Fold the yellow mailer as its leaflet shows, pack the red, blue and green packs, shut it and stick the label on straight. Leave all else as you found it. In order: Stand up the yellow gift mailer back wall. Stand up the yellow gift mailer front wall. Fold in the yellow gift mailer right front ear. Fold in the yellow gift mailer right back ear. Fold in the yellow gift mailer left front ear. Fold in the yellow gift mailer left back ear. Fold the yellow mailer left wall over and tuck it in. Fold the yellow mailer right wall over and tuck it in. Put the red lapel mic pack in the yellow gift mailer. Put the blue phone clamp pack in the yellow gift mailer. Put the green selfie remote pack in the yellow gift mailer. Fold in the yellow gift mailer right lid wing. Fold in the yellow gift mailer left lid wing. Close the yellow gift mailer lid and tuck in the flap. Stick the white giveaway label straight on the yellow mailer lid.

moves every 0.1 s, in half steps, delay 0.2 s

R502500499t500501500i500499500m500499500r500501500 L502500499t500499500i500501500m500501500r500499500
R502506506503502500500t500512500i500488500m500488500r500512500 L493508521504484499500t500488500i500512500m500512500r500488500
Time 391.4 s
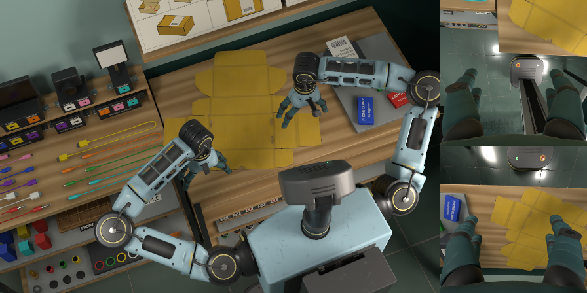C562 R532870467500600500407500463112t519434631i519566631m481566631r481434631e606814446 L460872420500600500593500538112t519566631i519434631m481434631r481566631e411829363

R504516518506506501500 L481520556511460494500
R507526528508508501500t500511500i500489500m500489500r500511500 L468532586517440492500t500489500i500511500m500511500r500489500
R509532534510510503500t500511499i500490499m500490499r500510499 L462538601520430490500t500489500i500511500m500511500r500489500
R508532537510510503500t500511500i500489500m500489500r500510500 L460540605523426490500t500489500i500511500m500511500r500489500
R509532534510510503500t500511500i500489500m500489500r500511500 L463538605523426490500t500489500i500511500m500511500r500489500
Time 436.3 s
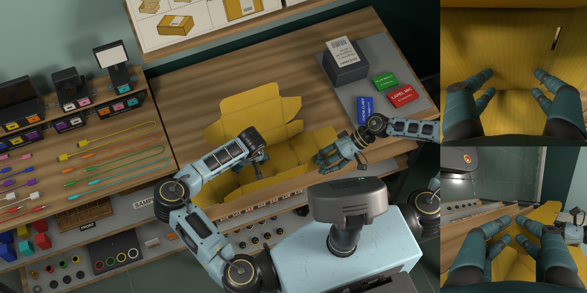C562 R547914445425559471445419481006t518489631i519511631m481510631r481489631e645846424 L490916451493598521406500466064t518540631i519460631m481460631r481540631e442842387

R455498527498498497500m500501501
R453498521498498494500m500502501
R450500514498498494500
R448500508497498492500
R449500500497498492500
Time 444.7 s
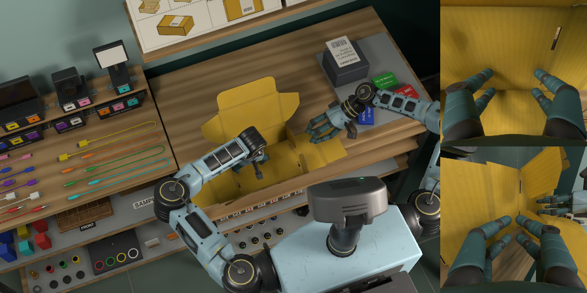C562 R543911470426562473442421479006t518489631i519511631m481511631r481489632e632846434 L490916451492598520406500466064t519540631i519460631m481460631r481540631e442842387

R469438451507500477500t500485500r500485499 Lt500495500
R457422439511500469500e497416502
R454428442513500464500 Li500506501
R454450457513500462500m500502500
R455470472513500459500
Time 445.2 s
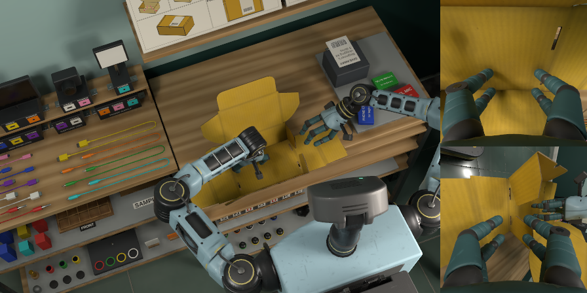C562 R539903463433570476434429476035t518474631i519525632m481524631r481475631e633838433 L490916451492598520406500466064t519540631i519460631m481460631r481540631e442842387

R462492484515500458500 Li500507501
R470506491515500458500
R479522493515500458500
R486532496515500458500
R493538498515500458500
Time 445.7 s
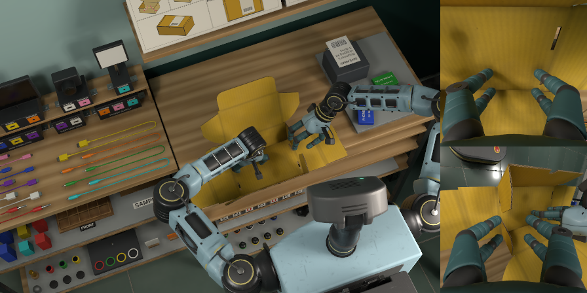C562 R531897457457589485416455470038t518473631i519527632m481526631r481473631e620822437 L490916451493598521406500466064t519540631i519460631m481460631r481540631e442842387

R493540498516500459500
R493540498516500459500
R493538498515500460500
R496526498511500471500
Li500508500
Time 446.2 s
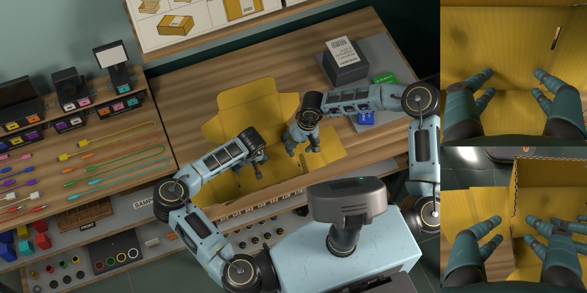C562 R530905457488599496407487466038t518473631i519527632m481526631r481473631e601816439 L490916451493598521406500466064t519540631i519460631m481460631r481540631e442842387

R500504500
hold
hold
hold
hold
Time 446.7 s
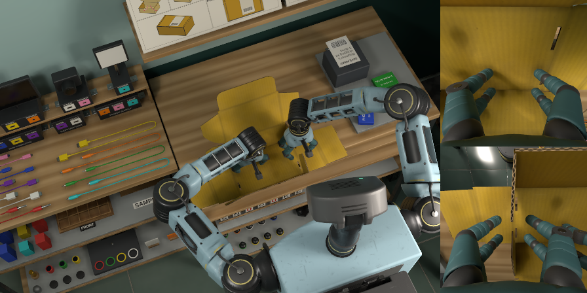C562 R529909457500600500406500466038t518473631i519527632m481526631r481473631e593815438 L490916451493598521406500466064t519540631i519460631m481460631r481540631e442842387

Rt500505500i500494500m500495500r500504500
R497500500
R496502498t500505500i500494500m500495500r500504500
Rt500505500i500494500m500495500r500504500
R496502498t500505500i500494500m500495500r500504500
R496502498t500505500i500494500m500495500r500504500
Rt500505500i500494499m500495500r500504500 Li500509500
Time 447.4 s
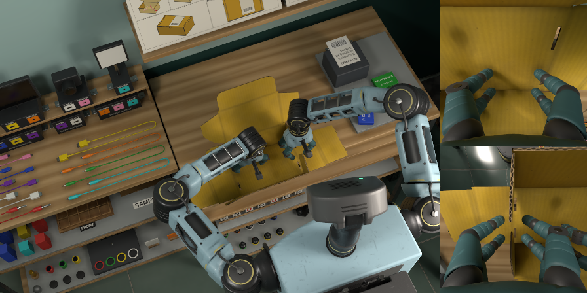C562 R529909456500600500406500466025t518479631i519520631m481521631r481477631e592815438 L490916451493598521406500466064t519540631i519460631m481460631r481540631e442842387

R496502498t500505500i500494499m500495500r500504500 Lt500496501
Rt500505500i500494500m500495500r500504500
R494502499t500505500m500495500r500504500
Rt500505500i500496500m500495500r500504500
R494502499t500505500i500495500m500495500r500504500
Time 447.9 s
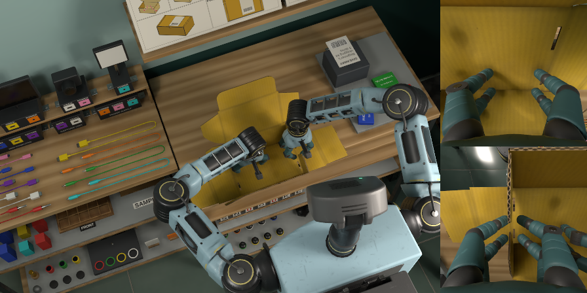C562 R528909456500600500406500466009t518487631i519512631m481514631r481483631e592815438 L490916451493598521406500466064t519540631i519460631m481460631r481540631e442842387

R496502498t500505500i500495500m500495500r500499500
R496504498t501500500i500499500m500495500 Li500508500
R496510498t500504498i500494497m500495497r500505498 Lt500495500
R496516498t500508496i500488494m500490495r500512496
R496522498t500511494i500484491m500487492r500517493
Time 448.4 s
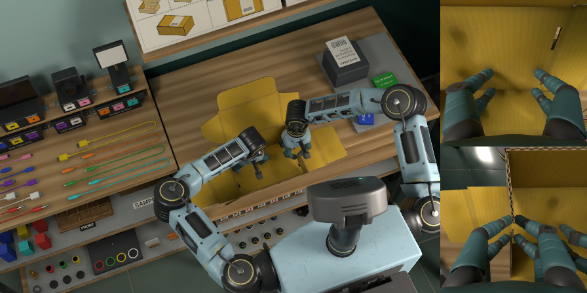C562 R528909456500600500406500466000t518492632i519508632m481507631r481485631e591816438 L490916451492598520406500466064t519540631i519460631m481460631r481540631e442842388

R499524498m500489494r500513495
R500528500t501509496i500484492
R502532499i500484492 L497514500t500496500
R502536499 L499508498
R503536498 L499502498t500497500
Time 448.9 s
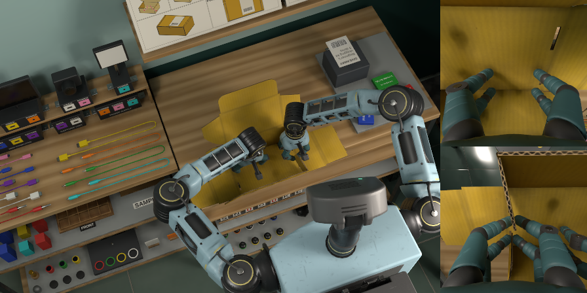C562 R526911456500600501406500466000t518494629i519508631m481504629r481490629e589817439 L490916451492598521406500466063t519539631i519460631m481460631r481540631e442842387

R503534498 L499496498
R503530498 L500490497
L502484496t500499500i500504500
L503480495t500502500i500496500
Lt500503500i500494500
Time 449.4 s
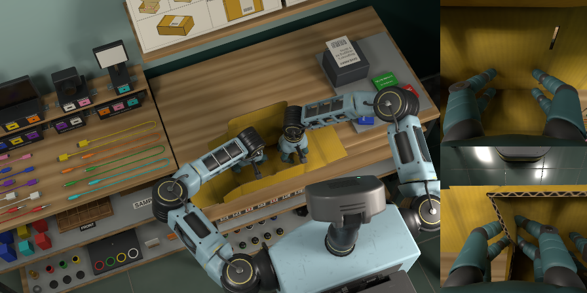C562 R526917456500600500406500466000t518494630i519507630m481504629r481490629e588820439 L489915451493598521406500466054t518537631i519466631m481460631r481540631e442842387

Lt500503500i500493500
hold
hold
hold
hold
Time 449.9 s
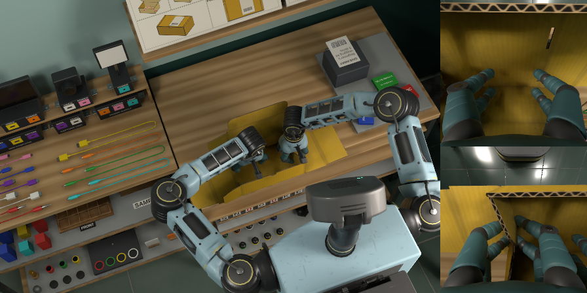C562 R526917456500600500406500466000t518494630i519507630m481504629r481490629e588820439 L490913450492597521406500466062t518539631i519461631m481460631r481540631e441841387

hold
L501500502
L500502503
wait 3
L493462478502502493500t500494500i500506500m500506500r500494500
Re498508501 L483426455506504485500t500488500i500512500m500512500r500488500e443468441
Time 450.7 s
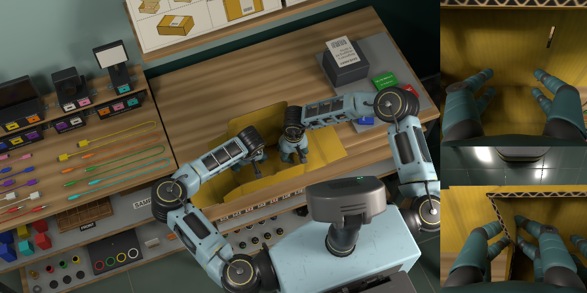C562 R526917456500600500406500466000t518494630i519507630m481504629r481490629e588820439 L490913451492597521406500466063t518540631i519460631m481460631r481540631e441841387

L466408430511508471500t500488500i500512500m500512500r500488500e412470394
L453418415512510460500t500488500i500512500m500512500r500488500e404482359
Re493506501 L443438402509508450500t500488500i500512500m500512500r500488500
L441458393504508446500t500488500i500512500m500512500r500488500
L441476386500506444500t500488500i500512500m500512500r500488500
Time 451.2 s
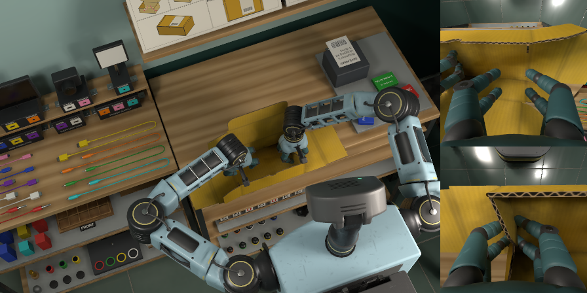C562 R526917456500600500406500466000t518494630i519507630m481504629r481490629e588820439 L484899439511596528406519471035t518525631i519473631m481473631r481527631e429836372

L444494384495506442500t500495500i500508500m500508500r500490500
L459516393493506442500t500495500i500506500m500505500r500495500
L477540406491508441500t500498499i500502499m500502499
L504568431493508442500t500495498i500507497m500507497r500494497
L523588451494508447500t500499500i500501500m500501500r500499500
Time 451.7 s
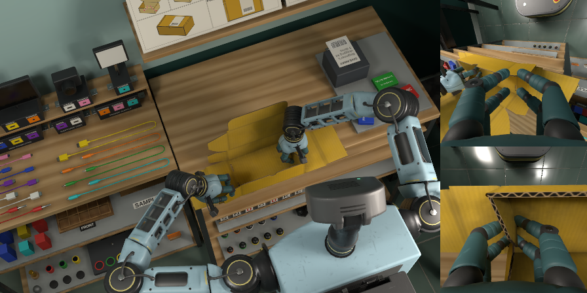C562 R526917456500600500406500466000t518494630i519507630m481504629r481490629e588820439 L473896415550583526421556475009t518512631i519487631m481486631r481513631e419840332

L529586482496506462500t500497499i500506498m500505498r500494498
L522570505497502480500t500494497i500510496m500509496r500490496
L504542525499500493500t500491496i500514494m500514494r500486494
L487518536t500503502i500496502m500497502r500504502
L478504540505498496500
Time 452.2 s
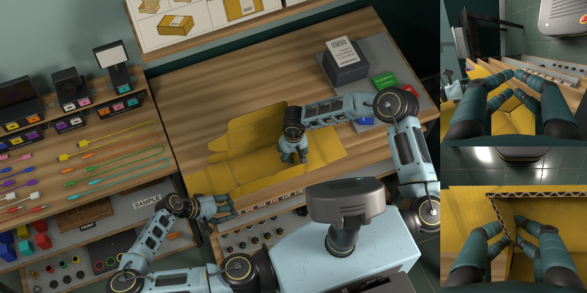C562 R526917456500600500406500466000t518494630i519507630m481504629r481490629e588820439 L477912408574564520441577475000t518507629i519494628m481493628r481506629e419845329

L481500543509496495500
L489502547511496494500
L494502551511496494500m500498501
L500502551508496494500
L505500552
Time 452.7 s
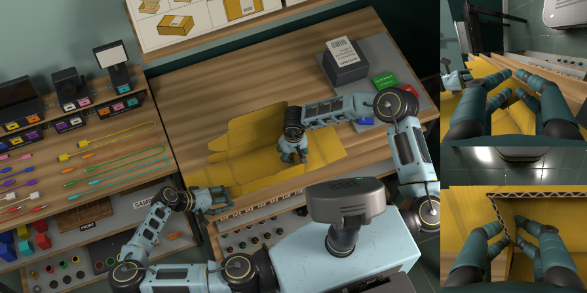C562 R526917456500600500406500466000t518494630i519507630m481504629r481490629e588820439 L473913417576560524444580478005t518510631i519489631m481490631r481511631e419847335

L510500551500500500500
L514498550497500502500m500498501
L520500548495502504500e508500552
L527500545494502502500m500497501
L533500542494502502500
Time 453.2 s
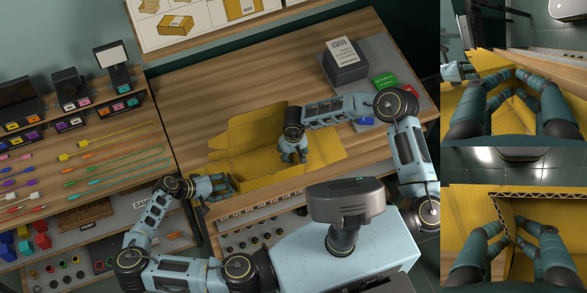C562 R526917456500600500406500466000t518494630i519507630m481504629r481490629e588820439 L474914428577559525445581479005t518510631i519489631m481490631r481511631e420850345

L540500537492502503500
L548500531492504503500m500493503
L556502522492504503500i500493503m500491504
Ri500485493r500515494 L564504513492504503500i500489505m500488505
L568506505494502505500i500486507m500485507
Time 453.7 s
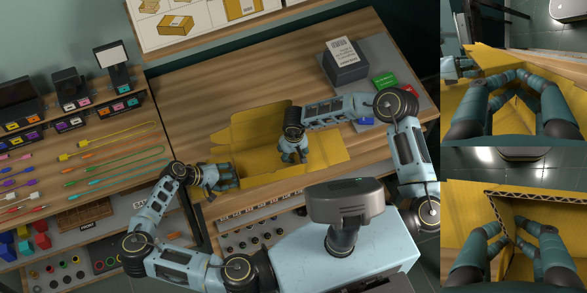C562 R526917456501600501406501466000t518493630i519507630m481502629r481487630e588820439 L479913436576561521443579476000t518511631i519498626m481496628r481511631e422850355

L569506494492502503500i500483508m500481508
L569508487492502503500i500479509m500478509
L550506489i500474511m500489503
L517502489498500501500i500480507m500503499
L479500489i500488503m500507498
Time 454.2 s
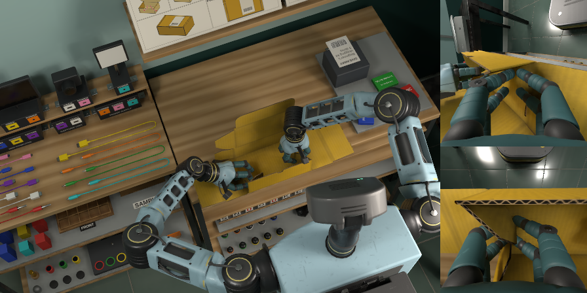C562 R527917456501600500406501466000t518491630i519506630m481502628r481486630e588820439 L492914435575564516441576473005t518511632i519490631m481482634r481512631e424849361

L455500485503500500500i500492502m500507498
L438498480506498501500i500496500m500504498
L433498476506498501500i500502499
L430496476506498501500i500505498
L429494477508496501500i500507498
